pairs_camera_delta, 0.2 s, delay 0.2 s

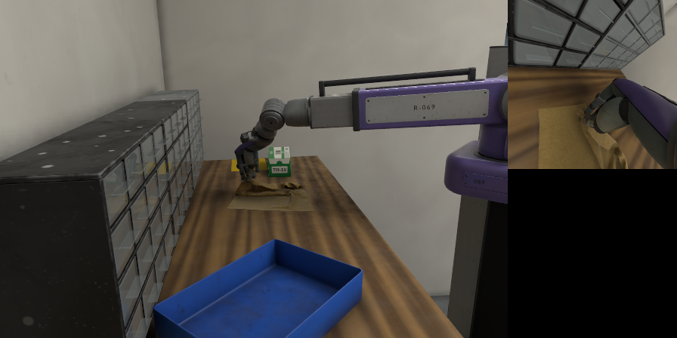R -22 24 1177, 2 95 31, -60 -23 76, 0, tips 16 40 124, 22 54 121, 3 50 124, -12 48 120, -28 50 106. Camera 423, -3 -96 -28

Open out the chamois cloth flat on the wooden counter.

position x=-19 y=-36 z=+49 rotation rx=+3.0 ry=+16.9 rz=+5.7 thumb thumb_x=+0 thumb_y=+5 thumb_z=-2 index index_x=-1 index_y=+3 index_z=+0 middle middle_x=+0 middle_y=-3 middle_z=-1 ring ring_x=+0 ring_y=+0 ring_z=+0 little little_x=+0 little_y=+0 little_z=+0
